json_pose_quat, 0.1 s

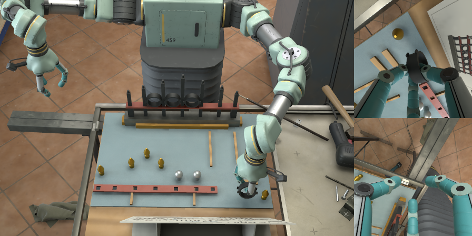R 378 -423 245, 0 0 -100, -99 10 0, 47, tips 0 -31 147, 27 16 146, -27 15 147. L 637 216 100, 0 0 -100, 100 2 0, 1, tips 0 12 146, 5 -1 147, -8 -3 147. Base. Camera 1276 20 1186, -64 -2 -77, -4 100 0
{"right": {"position": [0.378, -0.423, 0.245], "rotation": [0.000, -0.670, 0.742, -0.001], "gripper": 0.047, "thumb": [0.000, -0.031, 0.147], "index": [0.027, 0.016, 0.146], "middle": [-0.027, 0.015, 0.147]}, "left": {"position": [0.637, 0.216, 0.100], "rotation": [0.001, 0.700, 0.714, 0.000], "gripper": 0.001, "thumb": [0.000, 0.012, 0.146], "index": [0.005, -0.001, 0.147], "middle": [-0.008, -0.003, 0.147]}, "base": [0.000, 0.000, 0.000]}

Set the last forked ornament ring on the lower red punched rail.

{"right": {"thumb": [0.000, -0.032, 0.147]}, "left": {"position": [0.606, 0.204, 0.146], "rotation": [0.001, 0.697, 0.717, 0.000], "gripper": 0.000, "thumb": [0.000, 0.011, 0.145], "index": [-0.002, 0.001, 0.143], "middle": [-0.003, -0.002, 0.144]}}
